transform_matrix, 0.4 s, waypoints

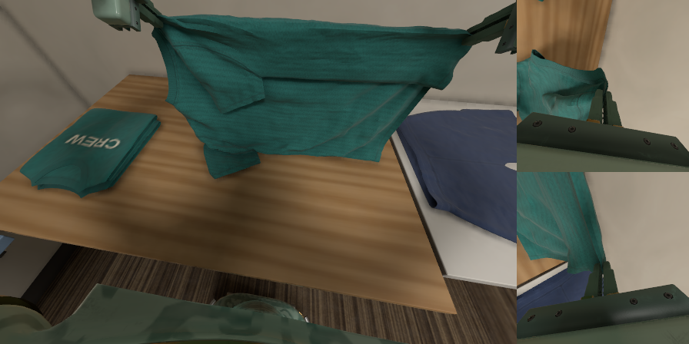R 637 -323 330, 78 0 -62, 62 -1 78, 4. L 640 302 331, 78 -2 -62, 62 0 78, 4. Base. Head 9 54. Camera 190 11 446, 58 9 -81, 15 -99 0
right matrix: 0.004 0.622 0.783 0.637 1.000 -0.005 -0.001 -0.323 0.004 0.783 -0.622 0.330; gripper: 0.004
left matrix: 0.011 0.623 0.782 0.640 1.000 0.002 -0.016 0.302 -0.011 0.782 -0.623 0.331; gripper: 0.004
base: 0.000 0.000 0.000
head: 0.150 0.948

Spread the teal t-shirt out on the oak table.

right matrix: 0.008 0.617 0.787 0.675 1.000 0.000 -0.010 -0.324 -0.006 0.787 -0.617 0.304; gripper: 0.000
left matrix: 0.010 0.624 0.782 0.679 1.000 -0.006 -0.009 0.302 -0.001 0.782 -0.624 0.306; gripper: 0.002
